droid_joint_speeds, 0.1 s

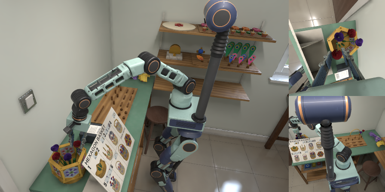R joints -45 50 -2 61 -7 60 -47, 540 453 236, 20 2 -98, 98 8 20, 38. Torso joints 382. Base. Camera 149 1045 970, 10 -83 -55, -99 -15 6

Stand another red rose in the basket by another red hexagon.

[0.01, 0.03, 0.00, -0.02, 0.00, -0.01, 0.00, 0.77, 0.000, 0.000, 0.000, 0.00]
